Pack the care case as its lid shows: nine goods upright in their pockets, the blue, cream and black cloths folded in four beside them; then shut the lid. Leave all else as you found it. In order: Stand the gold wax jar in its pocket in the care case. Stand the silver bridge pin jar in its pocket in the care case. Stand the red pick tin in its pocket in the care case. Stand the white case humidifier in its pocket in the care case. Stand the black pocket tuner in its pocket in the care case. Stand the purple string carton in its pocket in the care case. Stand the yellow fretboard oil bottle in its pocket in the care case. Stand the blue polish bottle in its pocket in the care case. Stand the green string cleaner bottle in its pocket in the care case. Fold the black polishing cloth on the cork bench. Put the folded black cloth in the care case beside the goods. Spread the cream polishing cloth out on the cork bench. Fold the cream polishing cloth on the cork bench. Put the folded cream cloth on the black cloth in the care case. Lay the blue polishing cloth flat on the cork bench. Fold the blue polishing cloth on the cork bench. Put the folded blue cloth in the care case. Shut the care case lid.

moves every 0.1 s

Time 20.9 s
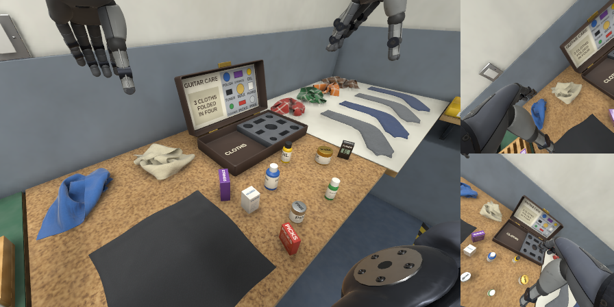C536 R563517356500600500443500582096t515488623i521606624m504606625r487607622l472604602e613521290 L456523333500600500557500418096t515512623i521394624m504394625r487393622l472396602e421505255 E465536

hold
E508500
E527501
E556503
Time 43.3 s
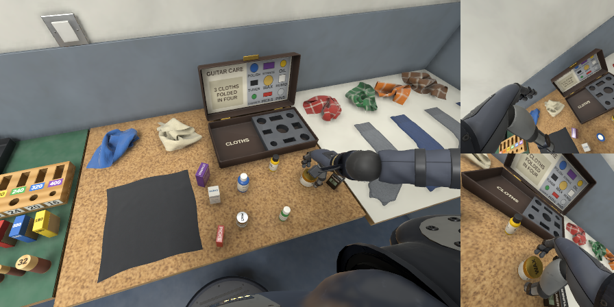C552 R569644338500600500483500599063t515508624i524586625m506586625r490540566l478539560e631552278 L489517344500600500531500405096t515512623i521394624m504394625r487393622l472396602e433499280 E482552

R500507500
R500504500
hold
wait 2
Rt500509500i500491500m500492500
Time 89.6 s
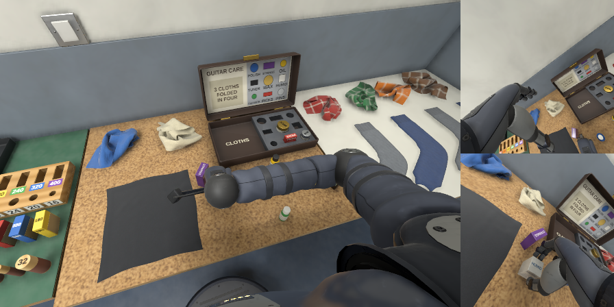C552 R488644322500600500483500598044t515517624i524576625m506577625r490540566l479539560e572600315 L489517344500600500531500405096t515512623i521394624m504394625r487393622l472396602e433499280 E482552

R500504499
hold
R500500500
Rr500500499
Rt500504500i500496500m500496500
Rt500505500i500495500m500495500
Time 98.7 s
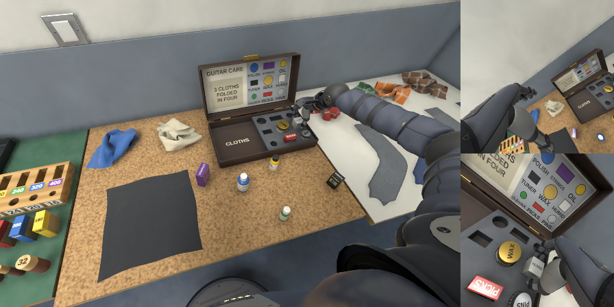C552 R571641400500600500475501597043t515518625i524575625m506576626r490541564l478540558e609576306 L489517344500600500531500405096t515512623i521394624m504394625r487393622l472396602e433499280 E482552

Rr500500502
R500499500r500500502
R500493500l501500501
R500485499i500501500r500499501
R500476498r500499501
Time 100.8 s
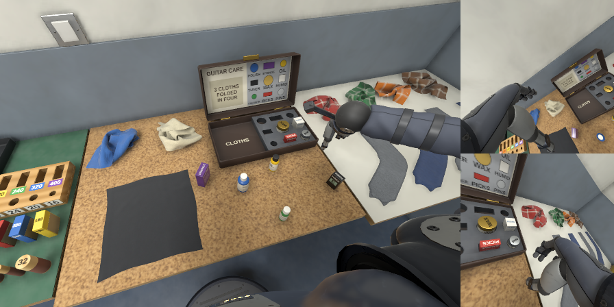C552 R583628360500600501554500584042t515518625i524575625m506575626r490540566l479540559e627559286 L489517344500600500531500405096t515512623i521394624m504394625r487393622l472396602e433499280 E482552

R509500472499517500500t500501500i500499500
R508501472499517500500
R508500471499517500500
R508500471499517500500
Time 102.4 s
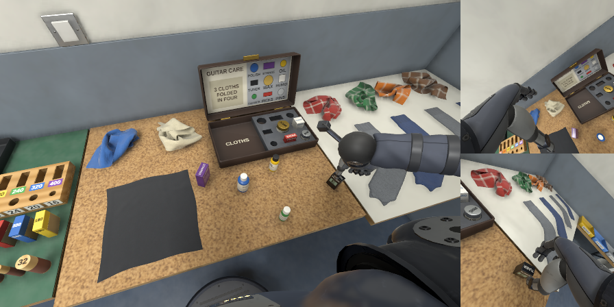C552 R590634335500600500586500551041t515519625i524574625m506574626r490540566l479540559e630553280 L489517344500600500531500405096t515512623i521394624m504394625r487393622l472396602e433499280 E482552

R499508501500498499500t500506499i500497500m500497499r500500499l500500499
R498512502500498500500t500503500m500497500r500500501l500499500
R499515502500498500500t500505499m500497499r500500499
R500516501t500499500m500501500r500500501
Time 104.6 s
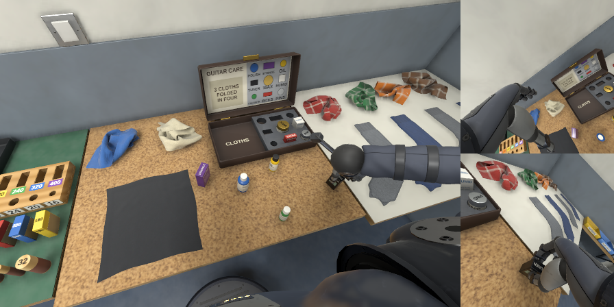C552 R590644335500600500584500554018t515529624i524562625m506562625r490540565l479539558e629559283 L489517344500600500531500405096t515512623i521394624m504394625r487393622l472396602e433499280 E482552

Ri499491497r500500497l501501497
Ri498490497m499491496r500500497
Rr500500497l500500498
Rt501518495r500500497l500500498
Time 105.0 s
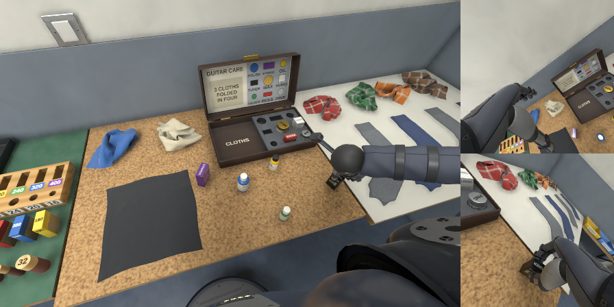C552 R590644335500600500584500554017t515529624i523561625m506561625r490540561l479540555e629559283 L489517344500600500531500405096t515512623i521394624m504394625r487393622l472396602e433499280 E482552

R499496500
R499490500r500501497l500501498
R500481500
R500473500
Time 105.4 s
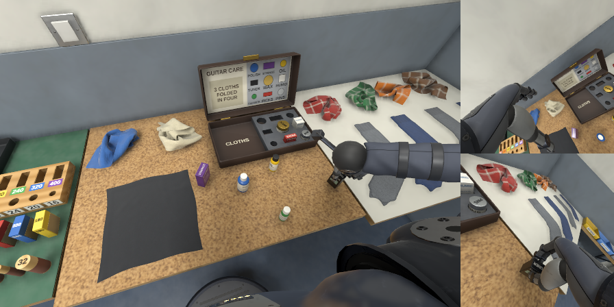C552 R589640335500600500584500554017t515529624i523561626m506561625r490541558l479541552e629557282 L489517344500600500531500405096t515512623i521394624m504394625r487393622l472396602e433499280 E482552

R500469500r499501499l500501499
R499468500
R496470503
R492473509r500501499
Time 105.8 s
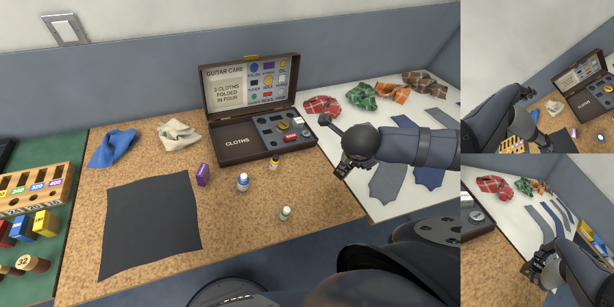C552 R589627336500600500584500554017t515529624i523561626m506561625r490541557l478542551e630551279 L489517344500600500531500405096t515512623i521394624m504394625r487393622l472396602e433499280 E482552

R488480513500496500500
R488488514500490500500
R486495515500486500500
R483499519500484500500
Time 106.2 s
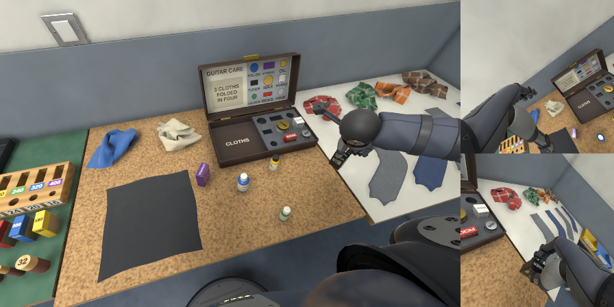C552 R584621342500600500577500564017t515529624i523561626m506561625r490542556l478542551e630554281 L489517344500600500531500405096t515512623i521394624m504394625r487393622l472396602e433499280 E482552

R479500522500483500500
R477500525500483500500
R476500526500482500500
R476500527501482500500e491512515
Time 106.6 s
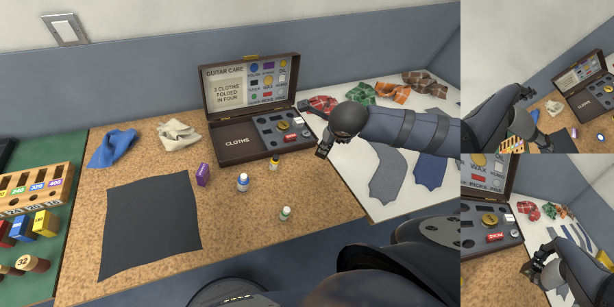C552 R574621352501600499558500581017t515529624i523561626m506561625r490542556l478542551e626560287 L489517344500600500531500405096t515512623i521394624m504394625r487393622l472396602e433499280 E482552

R476500526501483500500e490510516
R476499526500483500500
R476500526500483500500
R476500526501483501500
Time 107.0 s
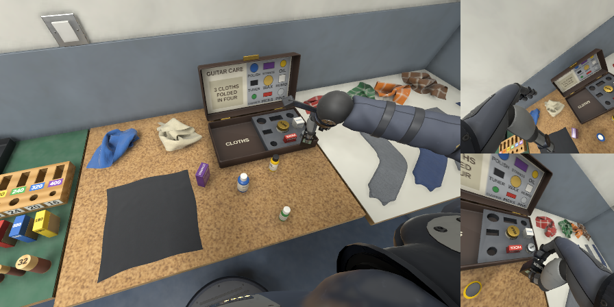C552 R564621363501600499536500593017t515529624i523561626m506561625r490542556l478542551e622565294 L489517344500600500531500405096t515512623i521394624m504394625r487393622l472396602e433499280 E482552

R476500526501483501500
R477499526500483500500
R476499526500483500500
R476500526500483500500
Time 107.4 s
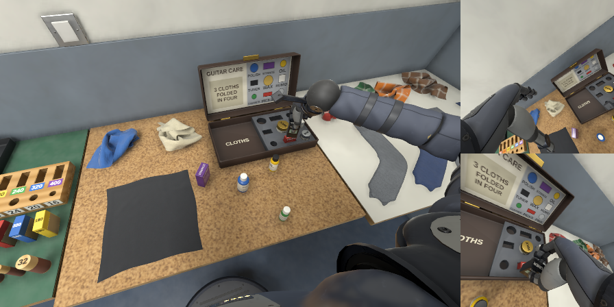C552 R554621375501600499511501599017t515529624i523561626m506561625r490542556l478542551e616570301 L489517344500600500531500405096t515512623i521394624m504394625r487393622l472396602e433499280 E482552

R476500526501483501500
R476500526501483501500
R479499523501483500500
R484499517500483500500
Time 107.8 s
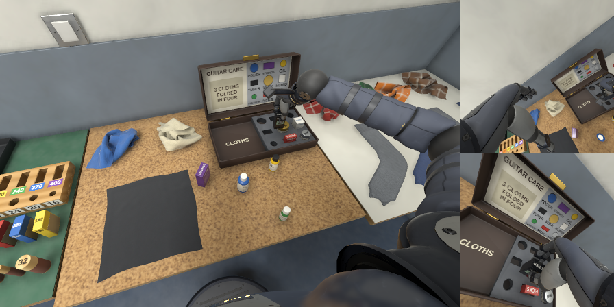C552 R544621386500600500486500599017t515529624i523561626m506561625r490542556l478542551e609574308 L489517344500600500531500405096t515512623i521394624m504394625r487393622l472396602e433499280 E482552

R488502513500486500500
R489506512501492500500
R491511510e491503507
R493515507
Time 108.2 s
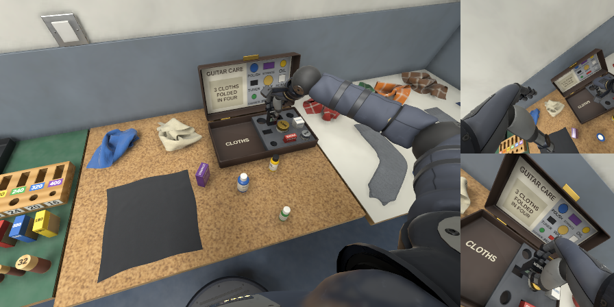C552 R540624391500600500472500596017t515529624i523561626m506561625r490542556l478542551e604575311 L489517344500600500531500405096t515512623i521394624m504394625r487393622l472396602e433499280 E482552

R497518504500500500500
R499520501
R500518500
R500514499
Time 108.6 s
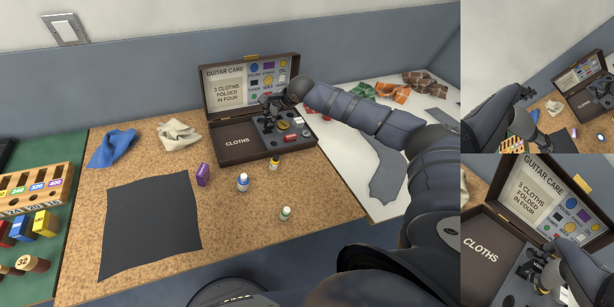C552 R539632392501600500472500596017t515529624i523561626m506561625r490542556l478542551e602578312 L489517344500600500531500405096t515512623i521394624m504394625r487393622l472396602e433499280 E482552

R500509499
hold
hold
hold
R499500499
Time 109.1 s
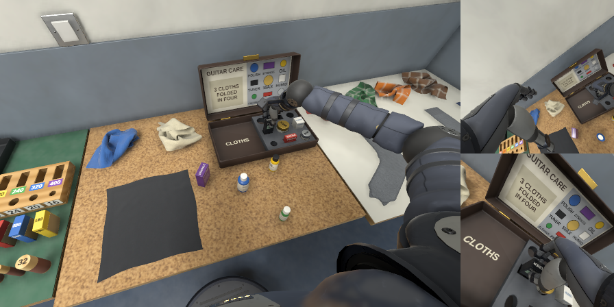C552 R539634392500600500472500596017t515529624i523561626m506561625r490542556l478542551e602579311 L489517344500600500531500405096t515512623i521394624m504394625r487393622l472396602e433499280 E482552

R498501499
R498502499
R499502499
R500504500
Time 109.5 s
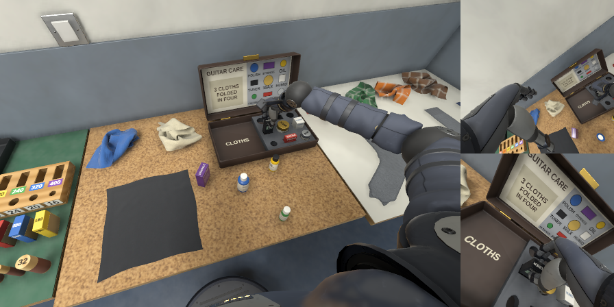C552 R538635392501600500472500596017t515529624i523561626m506561625r490542556l478542551e602579311 L489517344500600500531500405096t515512623i521394624m504394625r487393622l472396602e433499280 E482552

R500506500
R500507500
R500507500
R500507500
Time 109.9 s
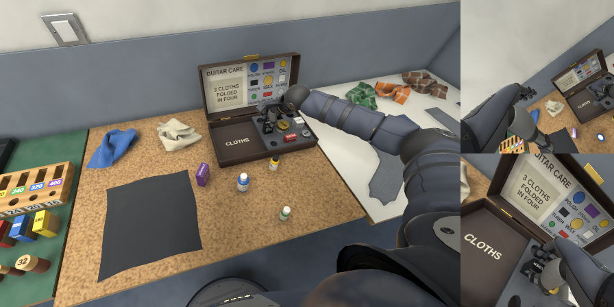C552 R538637392500600500472500596017t515529624i523561626m506561625r490542556l478542551e601580311 L489517344500600500531500405096t515512623i521394624m504394625r487393622l472396602e433499280 E482552

R500508500
R500508500
R500507499
R500504499
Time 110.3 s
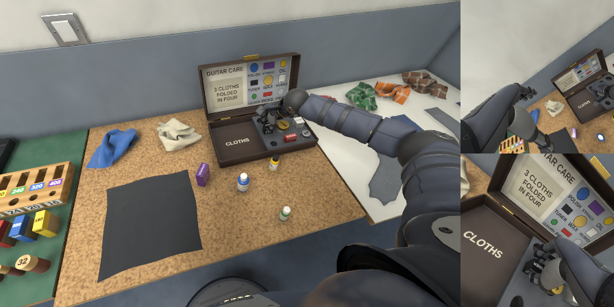C552 R538641392501600500472500596017t515529624i523561626m506561625r490542556l478542551e601581311 L489517344500600500531500405096t515512623i521394624m504394625r487393622l472396602e433499280 E482552

hold
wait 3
Rt501514496i499493498m500494498
Rt500505499i500498499m500498499
Rt500499500i500501500m500501500
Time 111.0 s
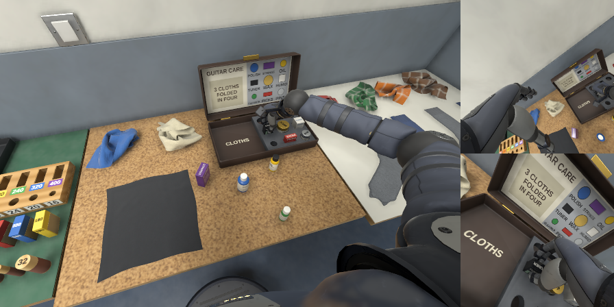C552 R538642392500600500472500596018t515529624i523562626m506562625r490542556l478542551e601582311 L489517344500600500531500405096t515512623i521394624m504394625r487393622l472396602e433499280 E482552

Rt500498500i500502500m500502500
Rt500497500i500503500m500503500
Rt500496500i500504500m500504500
Rt500495500i500507500m500506500r500500503l501498502
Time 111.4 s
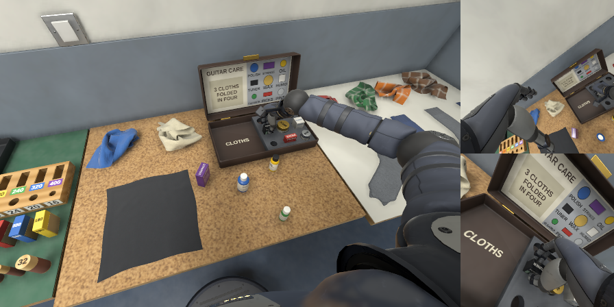C552 R538641392500600500472500596023t515526624i523565626m506564625r490542556l478542551e601582311 L489517344500600500531500405096t515512623i521394624m504394625r487393622l472396602e433499280 E482552

Rt500497500i500505500m500505500r500499504l500499503
Rt500499500r500498507l500498506
Rr500499505
Rr500499505l500500503
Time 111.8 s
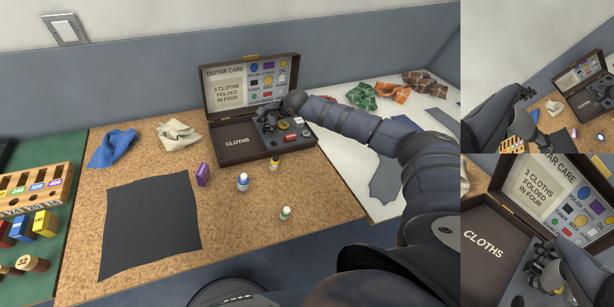C552 R538641392500600500472500596032t515523624i523570626m506570625r490540563l478539557e601582311 L489517344500600500531500405096t515512623i521394624m504394625r487393622l472396602e433499280 E482552

Rr500500502l501500502
Rr500500502
hold
Rl500500501
R499499500
R499493500
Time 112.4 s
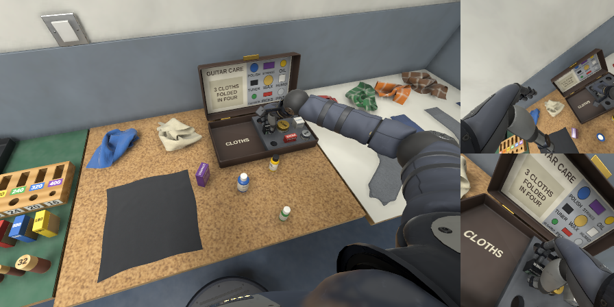C552 R538641392501600500472500596032t515523624i523570626m506570625r490540566l478539559e601582311 L489517344500600500531500405096t515512623i521394624m504394625r487393622l472396602e433499280 E482552

R500485500
R500476500
R499471499i500501500m500501500
R494471494500499500500
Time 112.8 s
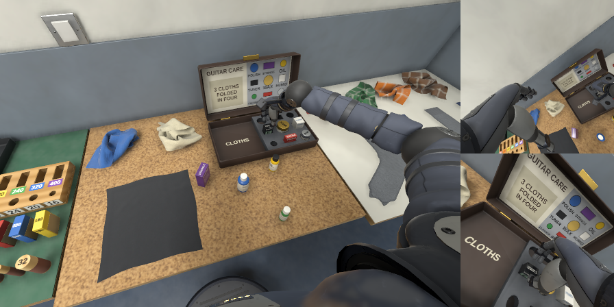C552 R538632392500600500472500596032t515523624i523570626m506570625r490540566l478539559e602579311 L489517344500600500531500405096t515512623i521394624m504394625r487393622l472396602e433499280 E482552

R488477489500497500500t500499500m500501500
R481487484500492500500
R477495480500486500500i500501500m500501500
R472500475500483500500e500498501
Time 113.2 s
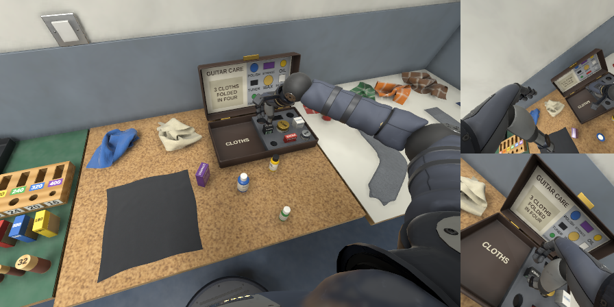C552 R531626385501600501461500592034t515522624i523571626m506571625r490540566l478539559e603577312 L489517344500600500531500405096t515512623i521394624m504394625r487393622l472396602e433499280 E482552

R468501471500483500500t500499500i500501500m500501500
R466500470499483500500
R465500469499483500500t500498500i500501500m500501500
R466499470500483501500
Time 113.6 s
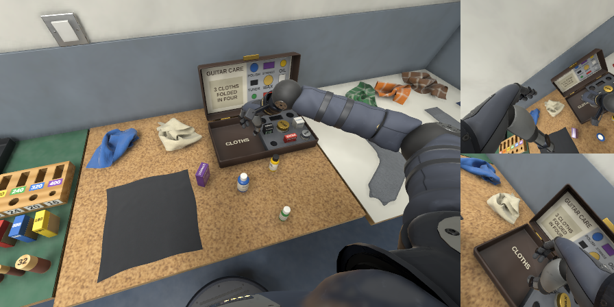C552 R517626373501600500440500580036t515521624i523572626m506572625r490540566l478539559e601578313 L489517344500600500531500405096t515512623i521394624m504394625r487393622l472396602e433499280 E482552

R466500470500483501500i500501500m500501500
R466500470500483500500m500501500
R466500470500483500500t501499500i500501500m500501500
R466500470499484500500m500501500
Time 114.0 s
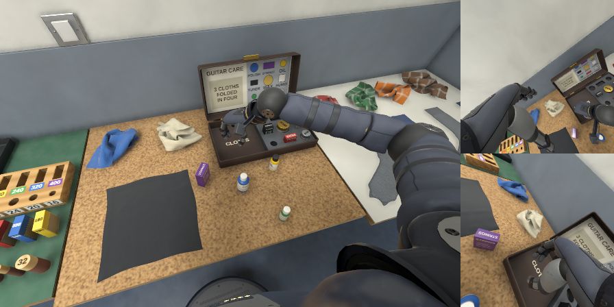C552 R502626360500600501422500562038t515520624i523573626m506574625r490540566l478539559e596580315 L489517344500600500531500405096t515512623i521394624m504394625r487393622l472396602e433499280 E482552

R466500470499484500500t500498500i500501500m500501500e483501510
R466499470500483500500t500499500i500501500m500501500e481502510
R467499471500483501500t500499500i500501500m500501500e480506508
R472501475500486501500e482505507
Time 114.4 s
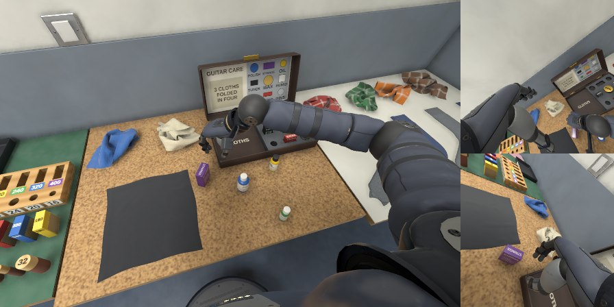C552 R488626348500600500409500541041t515519624i523575626m506575626r490540566l478539559e588582319 L489517344500600500531500405096t515512623i521394624m504394625r487393622l472396602e433499280 E482552

R479502481500489500500e485503506
R483506487500493500500
R486511490
R489512493
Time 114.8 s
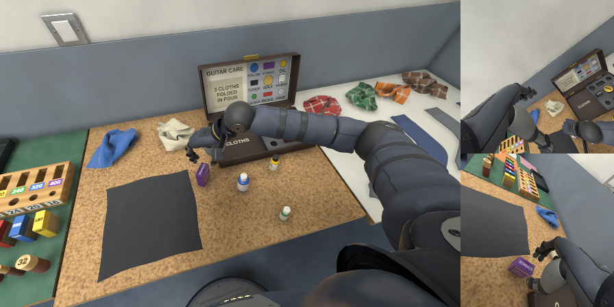C552 R480629341500600500405500531041t515519624i523575626m506575626r490540566l478539559e582584321 L489517344500600500531500405096t515512623i521394624m504394625r487393622l472396602e433499280 E482552

R493509496
R497505498
R499502499
hold
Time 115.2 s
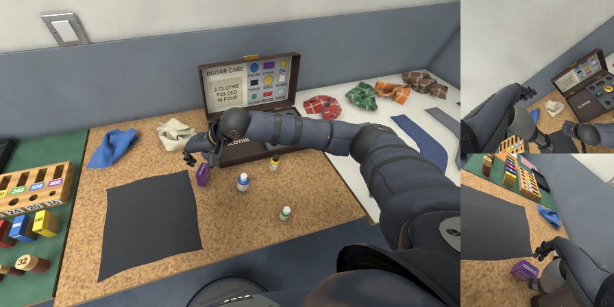C552 R478631340500600500405500531041t515519624i523575626m506575626r490540566l478539559e580586321 L489517344500600500531500405096t515512623i521394624m504394625r487393622l472396602e433499280 E482552

hold
R500504500
R500508500t500501500i500498500m500499500
R500512500m500498500
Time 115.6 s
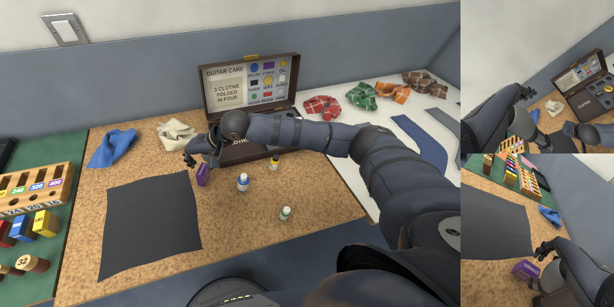C552 R478634340500600500405500531040t515519624i523574626m506575625r490540566l478539559e580587320 L489517344500600500531500405096t515512623i521394624m504394625r487393622l472396602e433499280 E482552

R500514500
R500515500t500501500
R500515499
R500512499
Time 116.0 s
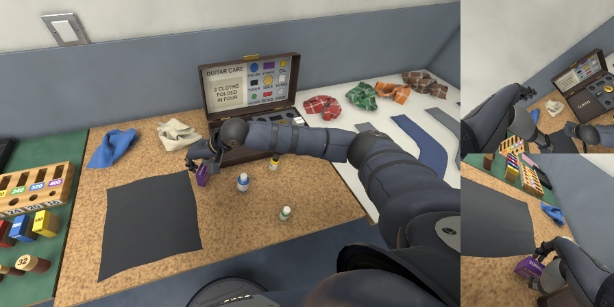C552 R478640340500600500405500531038t515520624i523573626m506573625r490540566l478539559e580590319 L489517344500600500531500405096t515512623i521394624m504394625r487393622l472396602e433499280 E482552

R500508500
R500504500
hold
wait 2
Rt500505500i500494500m500495500
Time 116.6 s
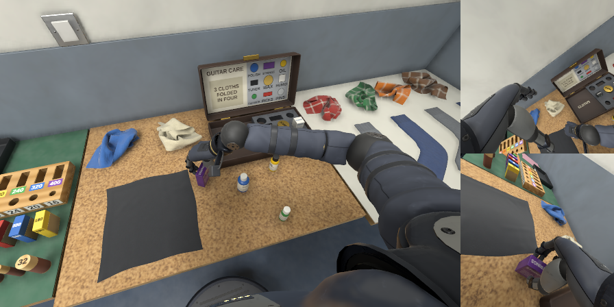C552 R478642340500600500405500531038t515520624i523573626m506573625r490540566l478539559e580591319 L489517344500600500531500405096t515512623i521394624m504394625r487393622l472396602e433499280 E482552

hold
Rt500505500i500494500m500495500
Rt500504500i500494500m500495500
Rt500504500i500494500m500495500
